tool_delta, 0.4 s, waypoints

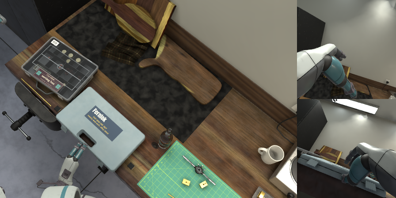R -233 1422 339, 32 50 80, 35 -85 39, 42, tips 21 27 153, 30 89 154, 6 89 154. L -399 773 674, 84 54 -11, -29 27 -92, 119, tips 21 14 152, 30 -130 154, 6 -130 154. Camera 1476, 7 92 40, 100 -7 0

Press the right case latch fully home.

R413497471500499500499t500500500i500500500m500501500 L502501501500500500500
